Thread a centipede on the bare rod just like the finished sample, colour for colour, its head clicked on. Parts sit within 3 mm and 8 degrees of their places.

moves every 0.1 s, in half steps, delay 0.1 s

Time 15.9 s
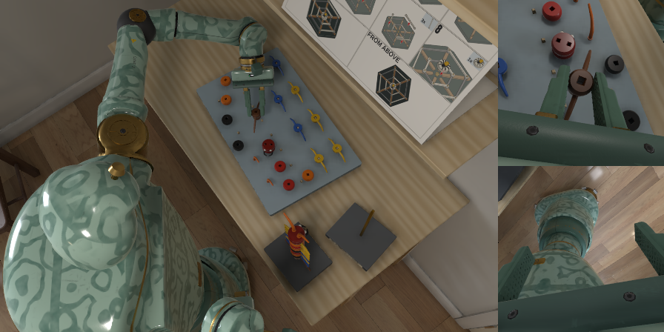C567 R474730252500600500510500401110e482684181 L473775395502572431400500497025e406707424

L557444397499474502500
L559444399497474500500
L558442400498476499500
L558442400498478499500
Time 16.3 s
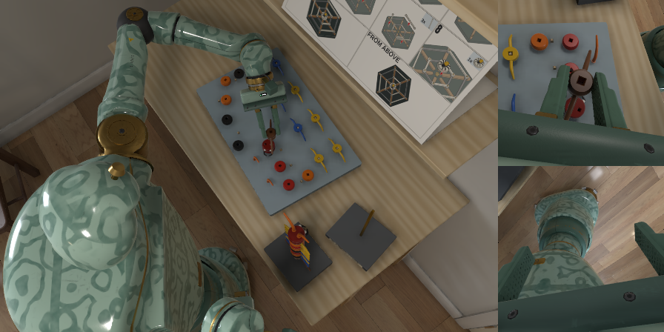C567 R474730252500600500510500401110e482684181 L485764374515573433403499478025e408707424

L559444401498478499500e565502496
L562444404498478499500e577496490
L564442405498478499500e583492487
L565444404498476499500e596490477
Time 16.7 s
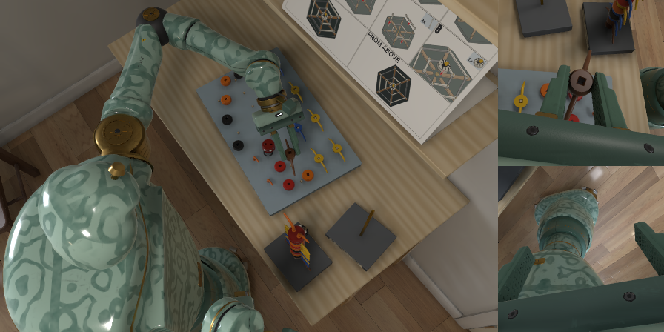C567 R474729252500600500510500401110e482684181 L498752353526572436407500462025e421707423

L570446407498474499500
L574448408498474499500
L579450412498472499500
L585452417498470499500
